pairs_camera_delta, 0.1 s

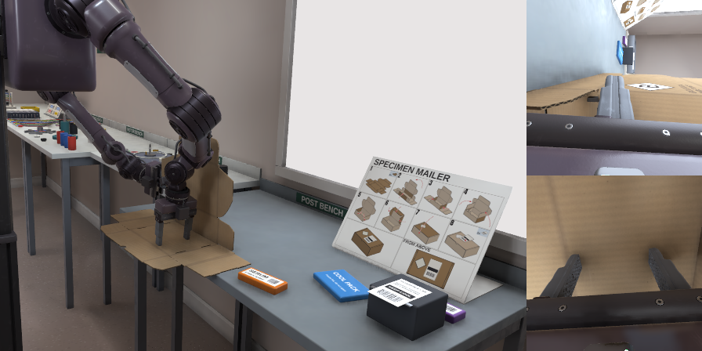R -260 180 1376, -15 94 32, 76 -10 64, 80. L -283 44 1555, 84 34 -42, 15 -89 -42, 0. Base. Camera 505, 6 -97 -22

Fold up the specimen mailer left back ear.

R: position x=-1 y=+13 z=+2 rotation rx=+0.2 ry=+0.3 rz=+0.3 grip=-1 | L: position x=+20 y=+4 z=+28 rotation rx=+8.6 ry=+0.4 rz=+0.7 | base forward=+0 left=+0 turn_left=+0.0
